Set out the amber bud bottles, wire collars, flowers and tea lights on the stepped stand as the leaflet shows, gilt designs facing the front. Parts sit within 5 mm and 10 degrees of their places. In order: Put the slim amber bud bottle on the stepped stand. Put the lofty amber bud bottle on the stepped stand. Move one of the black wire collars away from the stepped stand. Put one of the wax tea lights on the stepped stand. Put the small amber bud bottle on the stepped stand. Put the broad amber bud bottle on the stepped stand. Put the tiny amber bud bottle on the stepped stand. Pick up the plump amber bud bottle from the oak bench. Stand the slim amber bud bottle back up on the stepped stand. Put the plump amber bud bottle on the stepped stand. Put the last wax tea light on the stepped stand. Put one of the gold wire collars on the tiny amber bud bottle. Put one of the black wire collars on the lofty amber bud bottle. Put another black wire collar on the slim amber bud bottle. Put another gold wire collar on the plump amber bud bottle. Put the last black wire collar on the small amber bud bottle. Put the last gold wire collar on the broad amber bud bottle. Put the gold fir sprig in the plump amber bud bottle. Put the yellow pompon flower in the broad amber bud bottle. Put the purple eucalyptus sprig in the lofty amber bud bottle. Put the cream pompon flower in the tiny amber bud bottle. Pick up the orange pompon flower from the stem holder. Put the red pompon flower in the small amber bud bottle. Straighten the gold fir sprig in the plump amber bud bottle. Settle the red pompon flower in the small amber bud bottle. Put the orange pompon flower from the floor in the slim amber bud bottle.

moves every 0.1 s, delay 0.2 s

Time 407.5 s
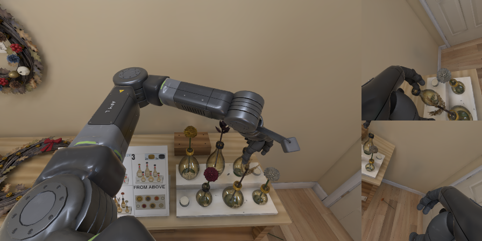C537 R634558223500600500530500595043t515518624i524576626m507576625r490540566l479539560e608553139 L559595326500600500415500447066t515493625i524413626m506413626r490460566l478460560e467547349 E543537

hold
L498499500
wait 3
L499503501e499498500
L498508501
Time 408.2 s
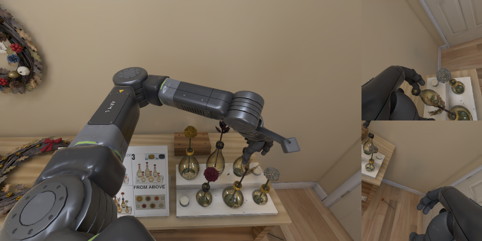C537 R634558223500600500530500595043t515518624i524576626m507576625r490540566l479539560e608553139 L559595326500600500415500447066t515493625i524413626m506413626r490460566l478460560e467547349 E543537

L498510501
L498511500
L499511500
L499510501
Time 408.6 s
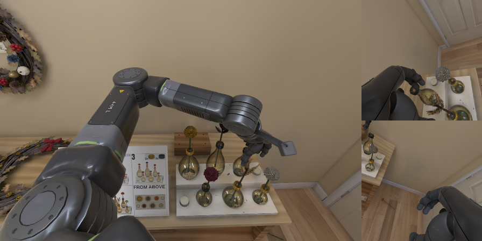C537 R634558223500600500530500595043t515518624i524576626m507576625r490540566l479539560e608553139 L559598326500600500415500447066t515493625i524413626m506413626r490460566l478460560e466547349 E543537

L499510501
L498510501
L498510500
L498510500
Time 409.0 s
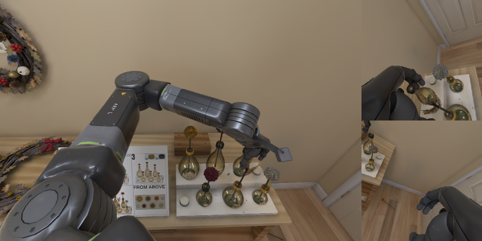C537 R634558223500600500530500595043t515518624i524576626m507576625r490540566l479539560e608553139 L559602326500600500415500447066t515493625i524413626m506413626r490460566l478460560e467550349 E543537

L498511501
L498509501
L499505501
hold
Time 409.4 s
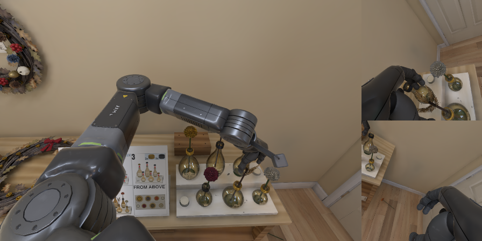C537 R634558223500600500530500595043t515518624i524576626m507576625r490540566l479539560e608553139 L559607326500600500415500447066t515493625i524413626m506413626r490460566l478460560e467552349 E543537

L499500500
Lt500499500i500501500m500503500
Lt500497500i500504500m500505500
hold
Lt500497500i500504500m500505500
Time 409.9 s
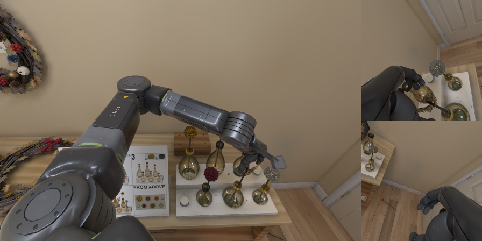C537 R634558223500600500530500595043t515518624i524576626m507576625r490540566l479539560e608553139 L559608326500600500415500447064t515493625i524413626m506414626r490460566l478460560e467553349 E543537

Lt500497500i500504500m500505500
Lt500497500i500504500m500506500
Lt500497500i500504500m500506500
Lt500496500i500505500m500506500
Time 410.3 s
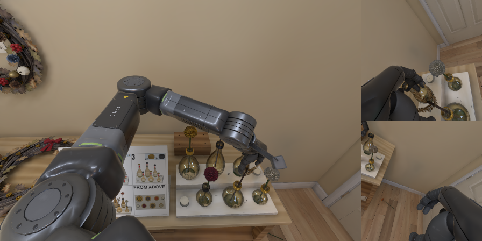C537 R634558223500600500530500595043t515518624i524576626m507576625r490540566l479539560e608553139 L559608326500600500415500447055t515489625i524418626m506421626r490460566l478460560e467553349 E543537

Li500505500m500506500
Lt500496500i500506500m500506500
Lt500495500i500506500m500506500
Li500506500m500506500
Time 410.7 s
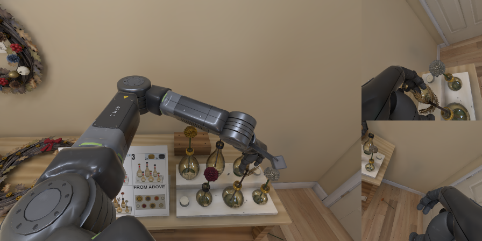C537 R634558223500600500530500595043t515518624i524576626m507576625r490540566l479539560e608553139 L559608326500600500415500447045t515486625i524424626m506428626r490460566l478460560e467553349 E543537

Lt500500499i500506499m500501499
Lt500496499i500502499m500502499
Lt500495499r500499498l501500498
Lt501494500
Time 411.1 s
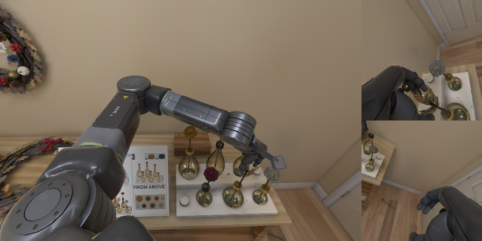C537 R634558223500600500530500595043t515518624i524576626m507576625r490540566l479539560e608553139 L559608326500600500415500447040t515486625i524430626m506431626r490460566l478460560e467553349 E543537

Lr500500497l500500498
Lm500502499r500500498l500500498
hold
hold
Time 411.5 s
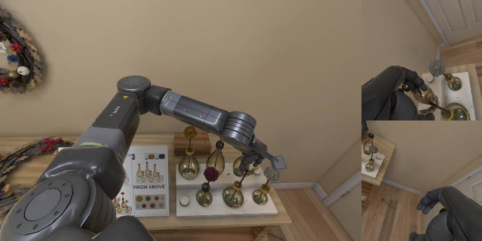C537 R634558223500600500530500595043t515518624i524576626m507576625r490540566l479539560e608553139 L559608326500600500415500447040t515484625i524428625m506431626r490460563l479460558e467553349 E543537

L499496501
L499494501
hold
L498497500
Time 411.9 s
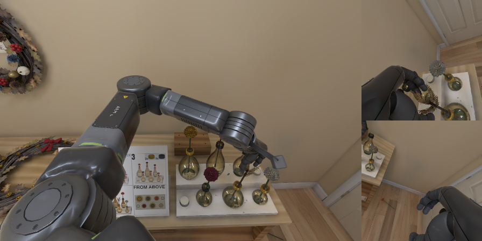C537 R634558223500600500530500595043t515518624i524576626m507576625r490540566l479539560e608553139 L559607326500600500415500447040t515484625i524428625m506431625r490460562l479460556e467553349 E543537

hold
L499499500
hold
L499500501
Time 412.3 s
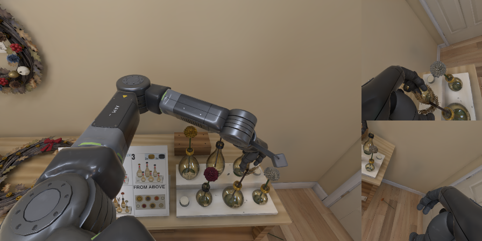C537 R634558223500600500530500595043t515518624i524576626m507576625r490540566l479539560e608553139 L559606326500600500415500447040t515484625i524428625m506431625r490460562l479460556e466553349 E543537

L497500501500500499500
L496500501499500498500
L494500501499500497500
L493500502499500497500
L492500502499500496500
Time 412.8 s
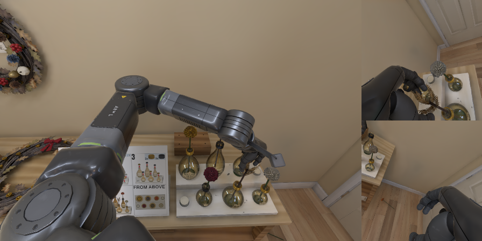C537 R634558223500600500530500595043t515518624i524576626m507576625r490540566l479539560e608553139 L558607326502600499415501447040t515484625i524428625m506431625r490460562l479460556e465553349 E543537

L493500503499500496500
L493500503499500497500
L494500502499500497500
L496500501
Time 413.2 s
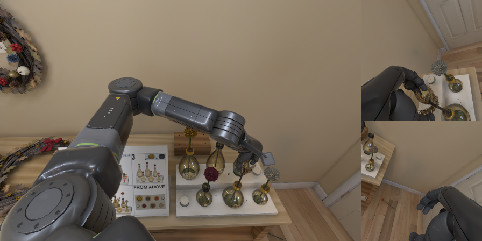C537 R634558223500600500530500595043t515518624i524576626m507576625r490540566l479539560e608553139 L556607327506600498415505447040t515484625i524428625m506431625r490460562l479460556e460555349 E543537

hold
hold
L499501500
L499502500
L499503500
